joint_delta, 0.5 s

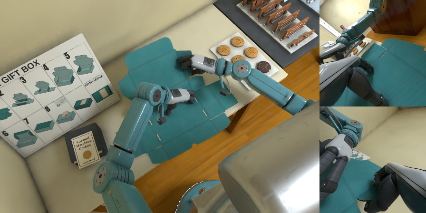R joints 27 26 -27 91 102 -23 -69, 580 -93 88, 54 56 -62, 43 45 78, 5, tips 11 20 108, 20 35 72, 6 44 75. L joints 56 14 -58 83 70 -69 -40, 468 -28 16, 1 -2 -100, 1 100 -2, 90, tips 15 6 124, 21 -99 126, 4 -100 125. Torso joints 294. Base. Camera 130 179 900, 39 -14 -91, -47 -88 -6

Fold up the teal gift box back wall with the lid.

R434401630465649386264498t505501499i499501499m500500500 L494495494481496505492501t501496501i500500500m498491500 B500500500
